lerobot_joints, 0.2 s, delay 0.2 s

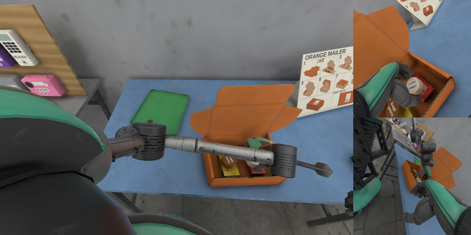R joints 7 59 -5 96 108 -85 -81, 381 -311 132, 0 20 -98, 3 98 20, 57, tips 15 11 124, 21 83 125, 4 83 125, -13 84 122, -27 86 109. L joints 46 9 -74 91 7 -94 84, 453 -58 62, 1 1 -100, -97 -25 -1, 60, tips 15 -10 124, 21 -84 125, 4 -84 125, -12 -85 122, -27 -87 110. Torso joints 326. Base. Head 33 46. Camera 89 43 581, 55 38 -74, 54 -84 -3
{"right_j1.pos": 7.2, "right_j2.pos": 59.4, "right_j3.pos": -5.1, "right_j4.pos": 95.9, "right_j5.pos": 107.6, "right_j6.pos": -85.4, "right_j7.pos": -81.2, "right_grip.pos": 60, "right_thumb_x.pos": 15.0, "right_thumb_y.pos": 10.9, "right_thumb_z.pos": 124.0, "right_index_x.pos": 20.5, "right_index_y.pos": 83.2, "right_index_z.pos": 125.3, "right_middle_x.pos": 4.1, "right_middle_y.pos": 82.9, "right_middle_z.pos": 125.2, "right_ring_x.pos": -12.7, "right_ring_y.pos": 83.9, "right_ring_z.pos": 121.8, "right_little_x.pos": -27.3, "right_little_y.pos": 85.7, "right_little_z.pos": 108.9, "left_j1.pos": 46.4, "left_j2.pos": 8.7, "left_j3.pos": -73.7, "left_j4.pos": 91.5, "left_j5.pos": 6.7, "left_j6.pos": -93.6, "left_j7.pos": 84.0, "left_grip.pos": 62, "left_thumb_x.pos": 15.3, "left_thumb_y.pos": -9.7, "left_thumb_z.pos": 124.0, "left_index_x.pos": 21.2, "left_index_y.pos": -84.4, "left_index_z.pos": 125.0, "left_middle_x.pos": 3.8, "left_middle_y.pos": -84.1, "left_middle_z.pos": 125.0, "left_ring_x.pos": -12.4, "left_ring_y.pos": -84.7, "left_ring_z.pos": 122.0, "left_little_x.pos": -27.0, "left_little_y.pos": -87.3, "left_little_z.pos": 109.7, "t1.pos": 326.3, "forward.pos": 0.0, "left.pos": 0.0, "turn_left.pos": 0.0, "pan.pos": 32.6, "tilt.pos": 45.7}

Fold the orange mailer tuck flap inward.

{"right_j1.pos": 7.1, "right_j2.pos": 59.4, "right_j3.pos": -5.1, "right_j4.pos": 95.8, "right_j5.pos": 107.6, "right_j6.pos": -85.4, "right_j7.pos": -81.3, "right_grip.pos": 60, "right_thumb_x.pos": 15.1, "right_thumb_y.pos": 10.6, "right_thumb_z.pos": 124.1, "right_index_x.pos": 20.5, "right_index_y.pos": 82.5, "right_index_z.pos": 125.4, "right_middle_x.pos": 4.1, "right_middle_y.pos": 83.2, "right_middle_z.pos": 125.2, "right_ring_x.pos": -12.7, "right_ring_y.pos": 84.6, "right_ring_z.pos": 121.8, "right_little_x.pos": -27.5, "right_little_y.pos": 86.2, "right_little_z.pos": 109.4, "left_j1.pos": 52.4, "left_j2.pos": 7.9, "left_j3.pos": -68.4, "left_j4.pos": 99.3, "left_j5.pos": 11.9, "left_j6.pos": -104.9, "left_j7.pos": 80.1, "left_grip.pos": 62, "left_thumb_x.pos": 15.4, "left_thumb_y.pos": -9.5, "left_thumb_z.pos": 124.0, "left_index_x.pos": 21.1, "left_index_y.pos": -84.6, "left_index_z.pos": 125.0, "left_middle_x.pos": 3.8, "left_middle_y.pos": -84.3, "left_middle_z.pos": 125.0, "left_ring_x.pos": -12.3, "left_ring_y.pos": -84.9, "left_ring_z.pos": 122.1, "left_little_x.pos": -27.0, "left_little_y.pos": -87.2, "left_little_z.pos": 109.7, "t1.pos": 326.9, "forward.pos": 0.0, "left.pos": 0.0, "turn_left.pos": 0.0, "pan.pos": 32.5, "tilt.pos": 45.7}
